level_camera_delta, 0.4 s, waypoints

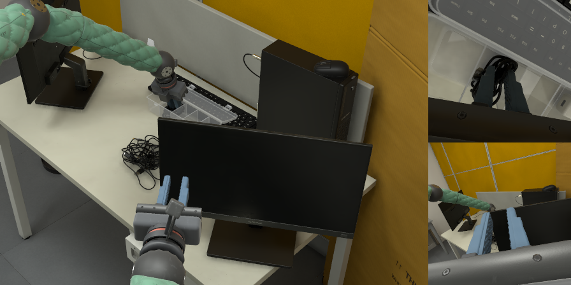R -59 818 864, 9 -4 100, 100 0 -9, 22. L -114 1335 1791, 19 96 20, 88 -8 -47, 15. Camera 1373, 1 64 77, 100 -1 0

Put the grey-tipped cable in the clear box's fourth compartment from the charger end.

R500500500 L500494500500499500506
